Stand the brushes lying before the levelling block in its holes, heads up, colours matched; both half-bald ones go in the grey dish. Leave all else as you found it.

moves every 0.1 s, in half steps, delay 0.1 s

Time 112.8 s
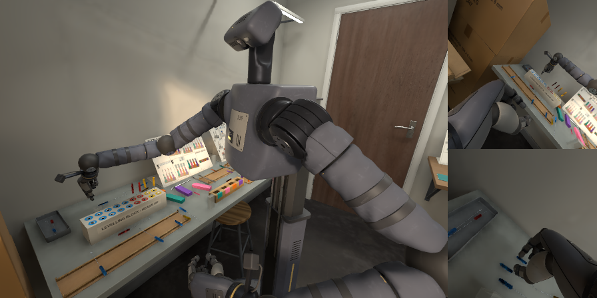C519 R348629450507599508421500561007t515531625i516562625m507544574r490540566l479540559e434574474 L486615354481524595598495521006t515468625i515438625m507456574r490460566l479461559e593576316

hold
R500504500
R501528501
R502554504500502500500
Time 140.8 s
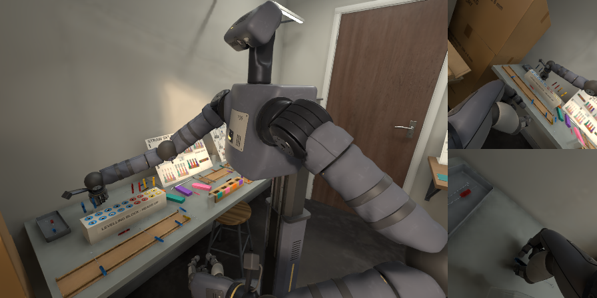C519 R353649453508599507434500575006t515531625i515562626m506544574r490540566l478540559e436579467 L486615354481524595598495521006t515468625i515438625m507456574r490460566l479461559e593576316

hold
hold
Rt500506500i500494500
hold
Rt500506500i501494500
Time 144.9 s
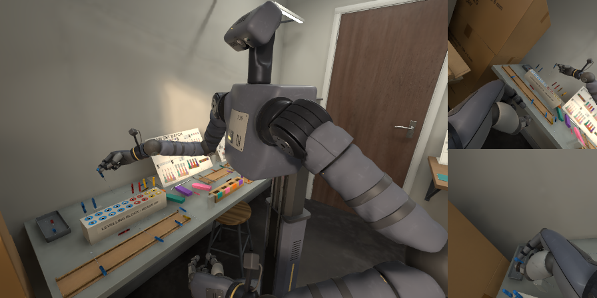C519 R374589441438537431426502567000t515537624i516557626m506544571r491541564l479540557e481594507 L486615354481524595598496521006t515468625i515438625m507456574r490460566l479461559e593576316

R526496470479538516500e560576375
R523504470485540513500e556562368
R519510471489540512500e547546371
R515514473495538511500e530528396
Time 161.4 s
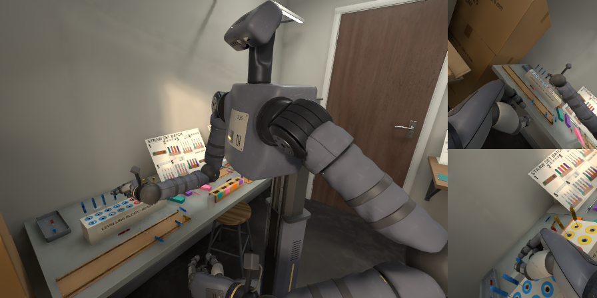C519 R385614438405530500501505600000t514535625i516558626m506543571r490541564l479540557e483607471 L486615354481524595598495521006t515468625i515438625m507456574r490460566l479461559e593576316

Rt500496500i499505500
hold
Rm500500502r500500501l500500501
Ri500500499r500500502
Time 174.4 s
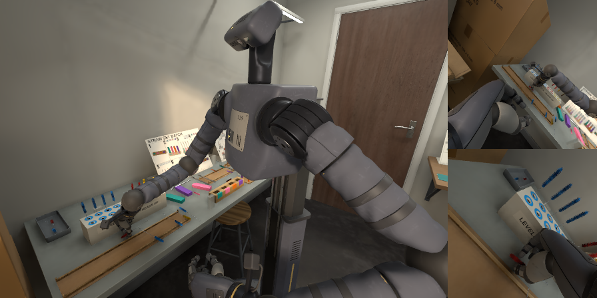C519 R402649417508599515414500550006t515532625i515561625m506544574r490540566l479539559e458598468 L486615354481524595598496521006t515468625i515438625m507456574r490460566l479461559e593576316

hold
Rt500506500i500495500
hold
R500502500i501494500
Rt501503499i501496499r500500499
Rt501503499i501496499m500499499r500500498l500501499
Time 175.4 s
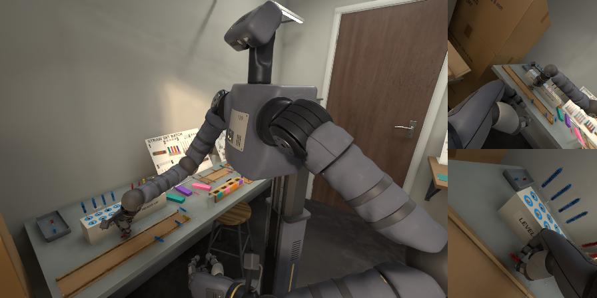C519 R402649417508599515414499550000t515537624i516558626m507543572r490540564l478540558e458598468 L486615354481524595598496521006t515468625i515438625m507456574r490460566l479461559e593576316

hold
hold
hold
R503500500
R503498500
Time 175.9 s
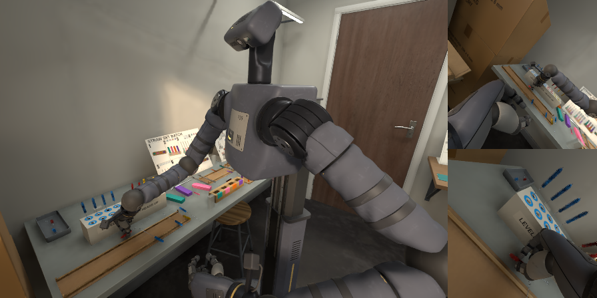C519 R402649417508599515414500550000t515537624i516558626m507543571r490540564l479539557e458598468 L486615354481524595598495521006t515468625i515438625m507456574r490460566l479461559e593576316

R500490500
R499478501
R499468501
R500462500
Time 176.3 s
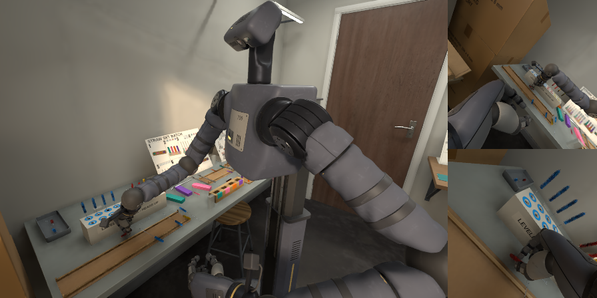C519 R402646417509599515413500550000t515537624i516557626m507543571r490540564l479539557e457597469 L486615354481524595598495521006t515468625i515438625m507456574r490460566l479461559e593576316

R500468500
hold
hold
hold
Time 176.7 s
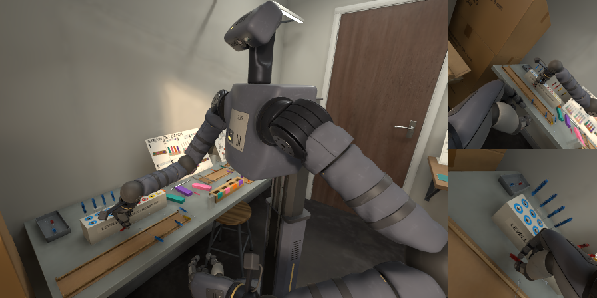C519 R402641417508599515414500550000t515537624i516557626m507543571r490540564l479539557e456597469 L486615354481524595598495521006t515468625i515438625m507456574r490460566l479461559e593576316

R506482500489498503500
R510462501476496508500
R514448505461496512500
R516442509449498516500
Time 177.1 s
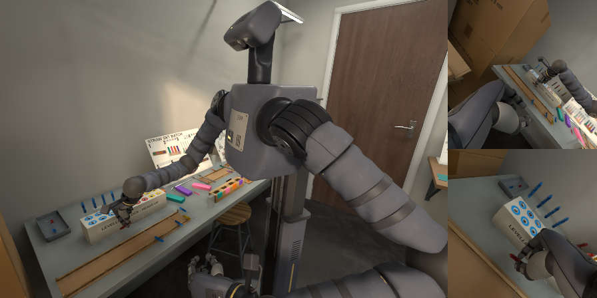C519 R403635416504600503413502548000t515537624i516557626m507543571r490540564l479539557e460598477 L486615353481524595598495521006t515468625i515438625m507456574r490460566l479461559e593576316

R515436514442500517500e545500589
R513436518441502519500e551494592
R512438522441506519500
R511440527441510519500
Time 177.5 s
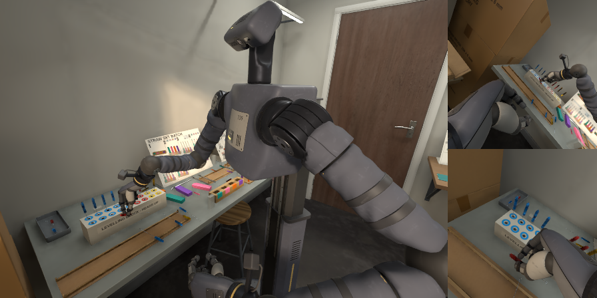C519 R406622418491592462412511546000t515537624i516557626m507543571r490540564l479539557e471597495 L486615354481524595598495521006t515468625i515438625m507456574r490460566l479461559e593576316

R509440534443514520500
R508442541445520520500
R507444548448528520500
R507448554453534524500
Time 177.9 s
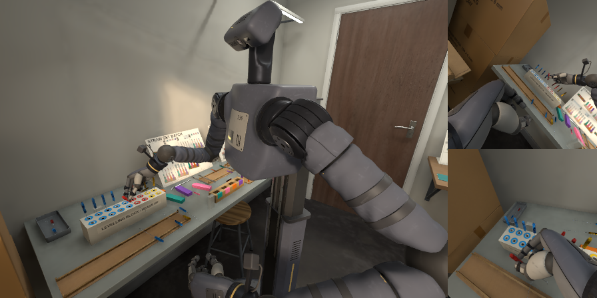C519 R407608424473567431416518551000t515537624i516557626m507543571r490540564l479539557e489595508 L486615354481524595598495521006t515468625i515438625m507456574r490460566l479461559e593576316

R510452559461540527500
R510460565471544528500e619518470
R510470568482544530500e617518449
R513482568492544531500e617516429
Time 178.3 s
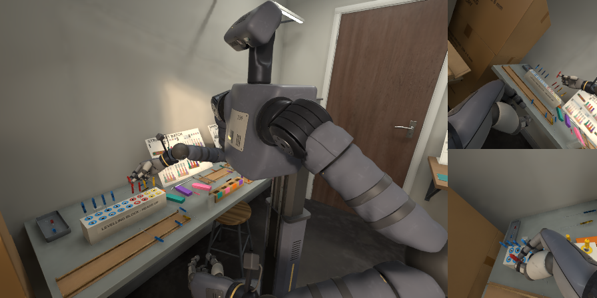C519 R408597437442540429429518568000t515537624i516557626m507543571r490540564l479539557e513598504 L486615354481524595598496521006t515468625i515438625m507456574r490460566l479461559e593576316

R514494563499540530500e608510421
R516504556504534525500e585502437
R514514541505524518500e551494469
R509518525503514511500e525492494
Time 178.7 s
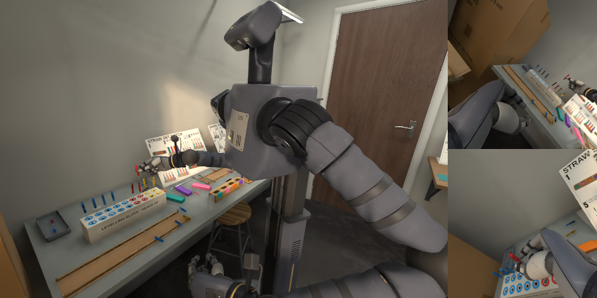C519 R410595451419525447447506585000t515537624i516557626m507543571r490540564l479539557e531598493 L486615354481524595598496521006t515468625i515438625m507456574r490460566l479461559e593576316

R503514511e508496500
Re501500499
R500502500500502500500
hold
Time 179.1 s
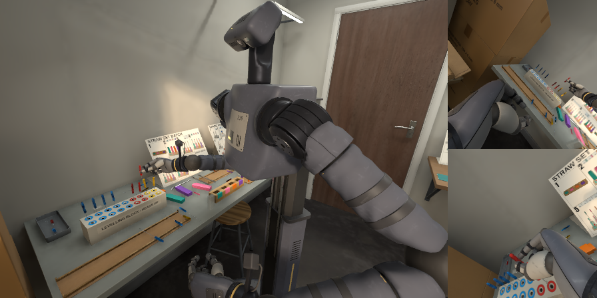C519 R411597453416523451450503587000t515537624i516557626m507543571r490540564l479539557e532598493 L486615354481524595598495521006t515468625i515438625m507456574r490460566l479461559e593576316

R500500500
R499502501
R499516501499500501500
R501528501497500503500e511498491
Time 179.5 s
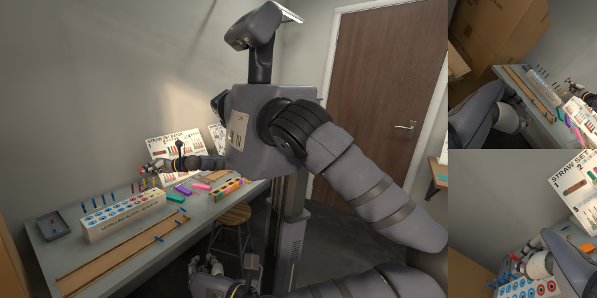C519 R411597453416523451451503587000t515537624i516557626m507543571r490540564l479539557e533598492 L486615354481524595598495521006t515468625i515438625m507456574r490460566l479461559e593576316

R501528501t501503499e510498493
R500520500
R500514500
R500512500
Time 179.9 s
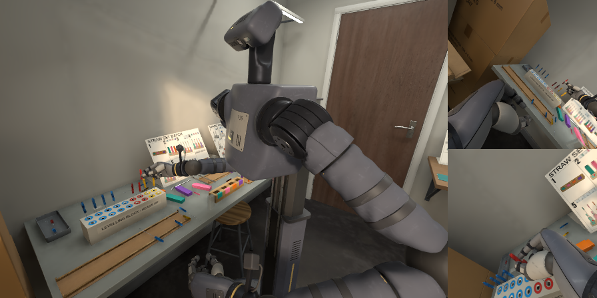C519 R411602453415521451451504587000t515537624i516557626m507543571r490540564l479539557e535598490 L486615354481524595598495521006t515468625i515438625m507456574r490460566l479461559e593576316

R501510501
R500512500
R500522500
R500530500
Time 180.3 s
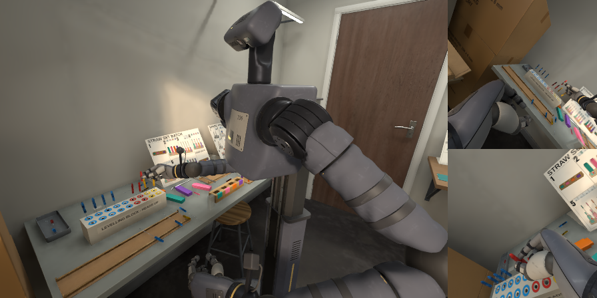C519 R411605453415521451451504587000t515537624i516557626m507543571r490540564l479539557e535598489 L486615354481524595598495521006t515468625i515438625m507456574r490460566l479461559e593576316

R500538500
R500544500e505502486
R500544500
R500538500
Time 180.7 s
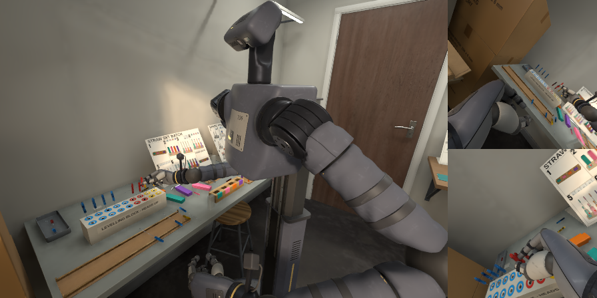C519 R411614453415521451451504587000t515537624i516557626m507543571r490540564l479539557e537598485 L486615354481524595598495521006t515468625i515438625m507456574r490460566l479461559e593576316

R500526500
R500516500
hold
hold
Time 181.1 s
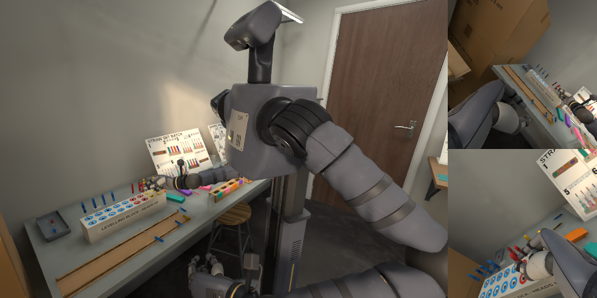C519 R411619453415521451451504587000t515537624i516557626m507543571r490540564l479539557e537599483 L486615354481524595598495521006t515468625i515438625m507456574r490460566l479461559e593576316

R500500500
hold
Rt500502500i500498500
Rt500501500i500499500
Rt500499500i500501500
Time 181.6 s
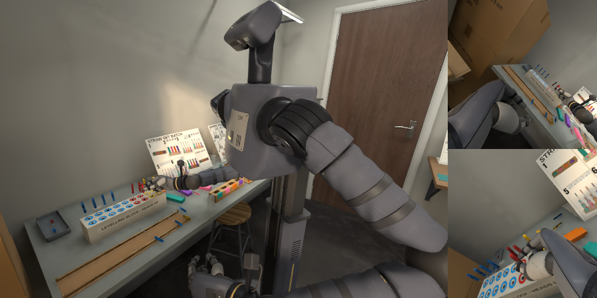C519 R411619453415521451451504587000t515537625i516557626m507543571r490540564l479539557e537599483 L486615354481524595598495521006t515468625i515438625m507456574r490460566l479461559e593576316

Rt500498500i500502500
Rt500496500i499504500
Rt500496500i499504500
Rm500500501r500500501l500500501
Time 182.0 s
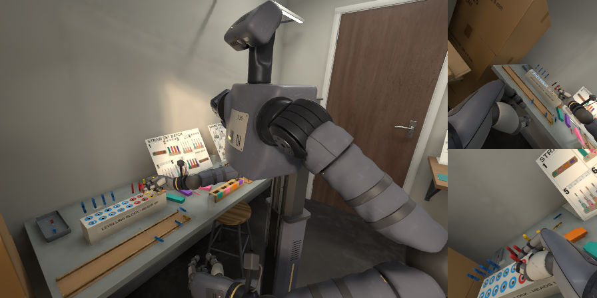C519 R411619453415521451451504587002t515534625i515560626m507543571r490540564l479539557e537599483 L486615354481524595598495521006t515468625i515438625m507456574r490460566l479461559e593576316

Rm500500502r500500502
Rl500500502
Ri500500499m500500502
hold
hold
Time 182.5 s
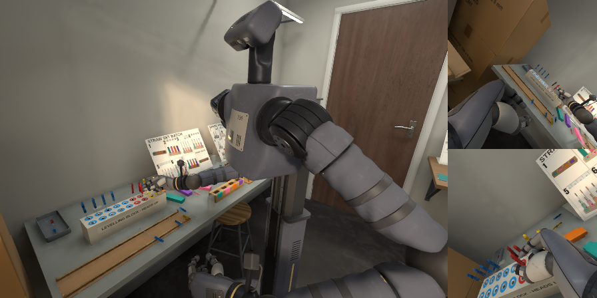C519 R411619453415521451451504587005t515532625i515561625m507543574r490540566l479539559e537599483 L486615354481524595598495521006t515468625i515438625m507456574r490460566l479461559e593576316

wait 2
R503496500
R514482505
R527464509501500499500
R531446513507496493500e517472555
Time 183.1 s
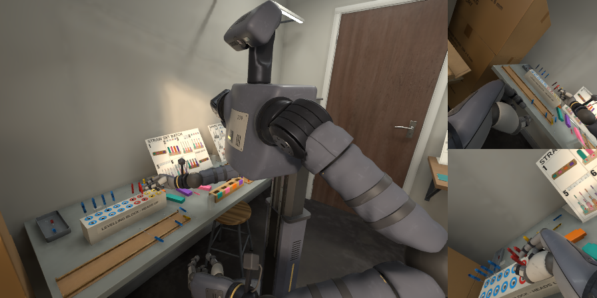C519 R414615454416522451451504587005t515532625i515561625m507543574r490540566l479539559e540597485 L486615354481524595598495521006t515468625i515438625m507456574r490460566l479461559e593576316

R524436515512490487500e497468588
R503444520516488483500e465468607
R481458526518486478500e432470612
R465470531521484475500e407466613
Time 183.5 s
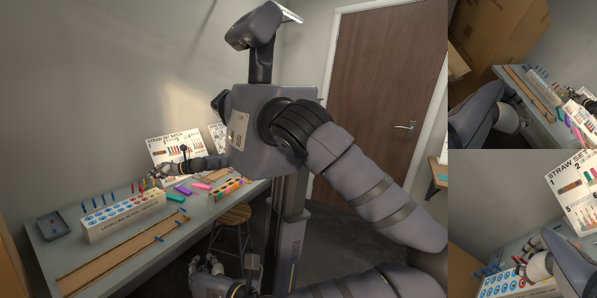C519 R415604459423538448444501583005t515532625i515561625m507543574r490540566l479539559e533590506 L486615354481524595598496521006t515468625i515438625m507456574r490460566l479461559e593576316

R458476532525484474500e395458608
R454482537525486474500e389446596
R449486540525486474500
R447488544526486472500
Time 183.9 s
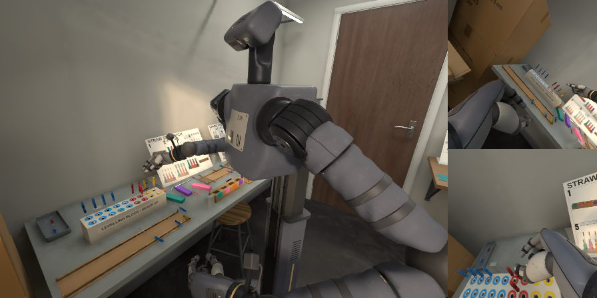C519 R405601467441563450434498575005t515532625i515561625m507543574r490540566l479539559e511579527 L486615354481524595598496521006t515468625i515438625m507456574r490460566l479461559e593576316

R446488545527486471500
R445490550529486469500e398400555
R443490551529486469500e405394545
R446488554527486471500
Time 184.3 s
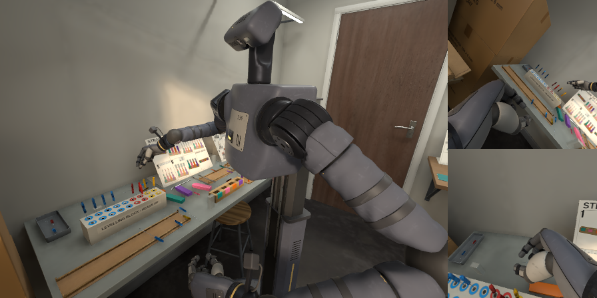C519 R395600477459581458427498568005t515532625i515561625m507543574r490540566l479539559e489559538 L486615354481524595598495521006t515468625i515438625m507456574r490460566l479461559e593576316

R452486554523488475500
R463486545515492484500
R477486533508496491500
R489492520
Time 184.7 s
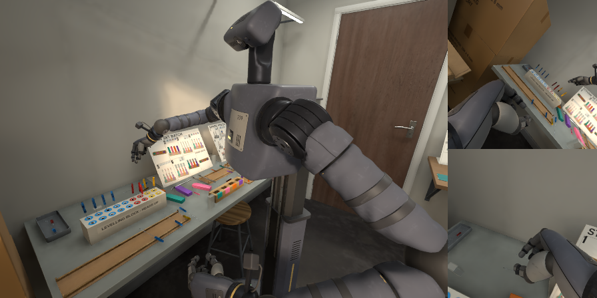C519 R388597487473590466422500563005t515532625i515561625m507543574r490540566l479539559e481548541 L486615354481524595598495521006t515468625i515438625m507456574r490460566l479461559e593576316

hold
R500500500
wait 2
L500500503
L496502510500502503500
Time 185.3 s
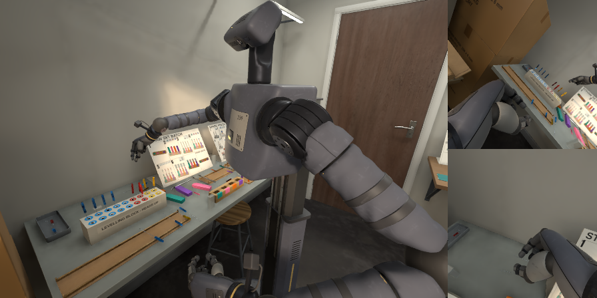C519 R387597488473590467422500563005t515532625i515561625m507543574r490540566l479539559e481548541 L486615354481524595598495521006t515468625i515438625m507456574r490460566l479461559e593576316

L491504519497506506500
L485506527497508509500
L481506537497510511500
L476508552495514514500
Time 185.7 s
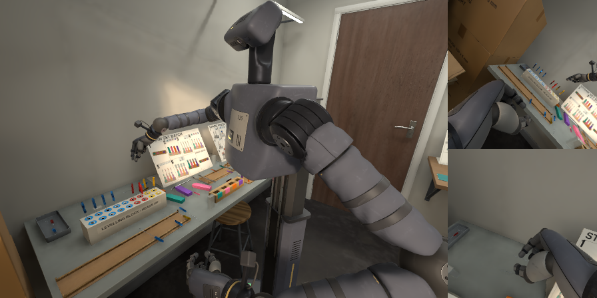C519 R387597488473590467422500563005t515532625i515561625m507543574r490540566l479539559e481548541 L484616358484524596599500516006t515468625i515438625m507456574r490460566l479461559e589581318

L471506563493518519500
L467504573494522521500
L463500583492524526500
L462498593489528529500e428548515
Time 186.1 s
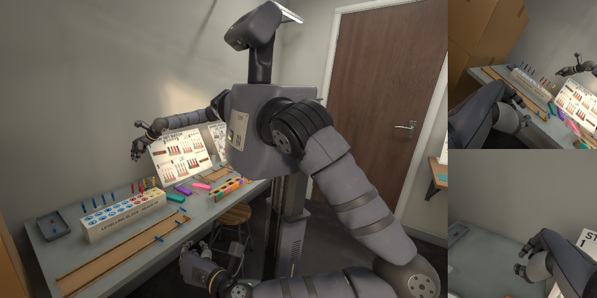C519 R387597488473590467422500563005t515532625i515561625m507543574r490540566l479539559e481548541 L478617373494527596599515502006t515468625i515438625m507456574r490460566l479461559e579591322

L460492603487532531500e417546512
L462488610485536536500e407544514
L468484615483538542500e397540516
L474482618480542544500e389532516
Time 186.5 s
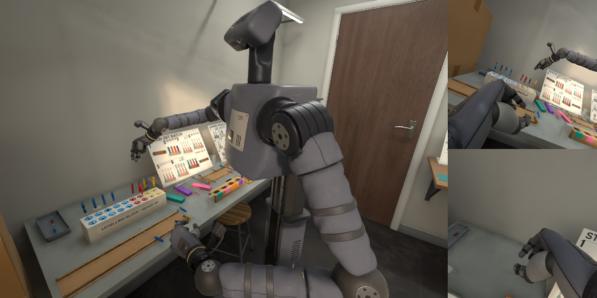C519 R387597488473590467422500563005t515532625i515561625m507543574r490540566l479539559e481548541 L470616395510536593589538475006t515468625i515438625m507456574r490460566l479461559e559601325

L479482618477544547500e382524517
L486484614475546550500e376514518
L493488606473548552500e375502516
L500494596472548553500e375490516
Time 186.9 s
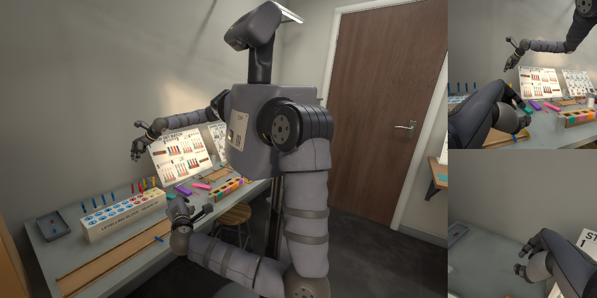C519 R387597488473590467422500563005t515532625i515561625m507543574r490540566l479539559e481548541 L467613420523557579557558442006t515468625i515438625m507456574r490460566l479461559e533604329

L504502583470548555500e377480516
L506510569468548555500e383472516
L506516555468546555500e389464516
L504522540467544552500e399456517
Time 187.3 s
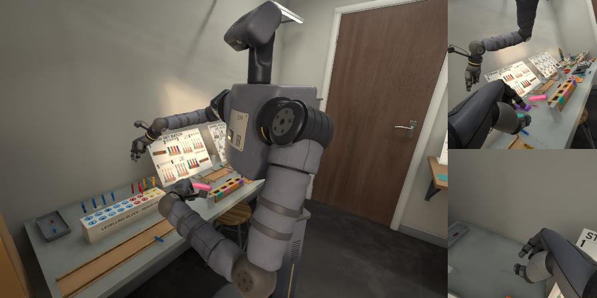C519 R387597488473590467422500563005t515532625i515561625m507543574r490540566l479539559e481548541 L468615436519581555508554416006t515468625i515438625m507456574r490460566l479461559e508599333

L499526527467542549500e410454517
L496528516469538545500e420452518
L492528506470534540500e430454516
L489524497474530536500e441456513
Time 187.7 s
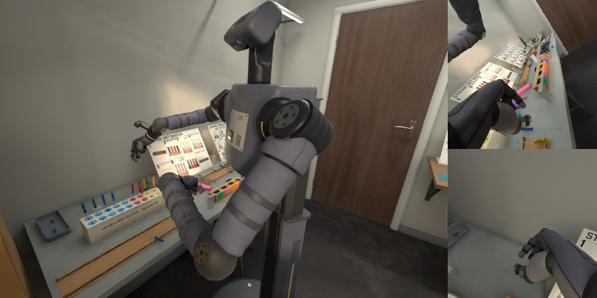C519 R387597488473590467422500563005t515532625i515561625m507543574r490540566l479539559e481548541 L466622441500595530466529410006t515468625i515438625m507456574r490460566l479461559e490589336

L487520496477526530500e452462513
L487516493482522525500e464466512
L490514493485516519500e473474508
L493508496490510513500e482482505
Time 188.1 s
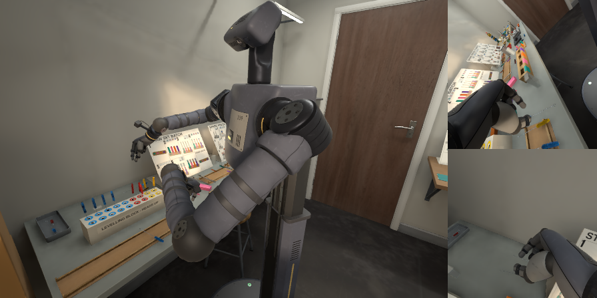C519 R387597488473590467422500563005t515532625i515561625m507543574r490540566l479539559e481548541 L463626439484597517446505416006t515468625i515438625m507456574r490460566l479461559e482581339

L497504497495504506500
hold
hold
L500526500
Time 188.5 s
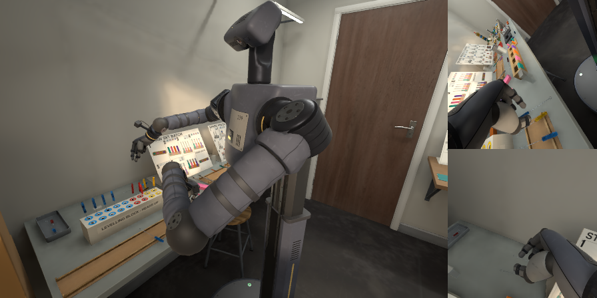C519 R387597488473590467422500563005t515532625i515561625m507543574r490540566l479539559e481548541 L462627438480597513444500417006t515468625i515438625m507456574r490460566l479461559e481580339

L500556500
L501570501500502500500
L501564501
L501554501
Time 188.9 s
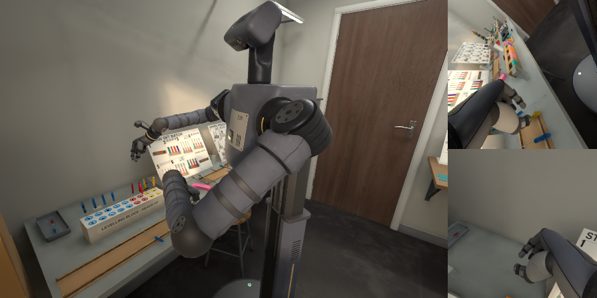C519 R387597488473590467422500563005t515532625i515561625m507543574r490540566l479539559e481548541 L462638439480597514443500418006t515468625i515438625m507456574r490460566l479461559e484585341

L500542500501500501500
L500528500
L500516497
L501508499
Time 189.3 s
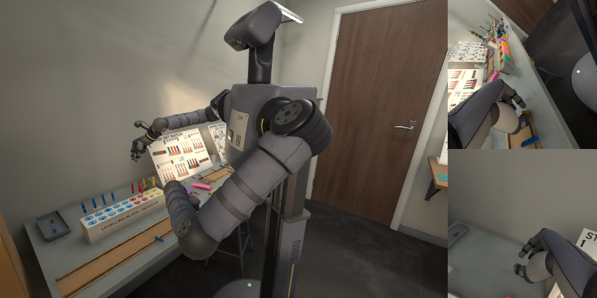C519 R387597488473590467422500563005t515532625i515561625m507543574r490540566l479539559e481548541 L462646439480597514443500418006t515468625i515438625m507456574r490460566l479461559e486587343

hold
L500500500
hold
Lt500495500i500504500
Lt500494500i500505500
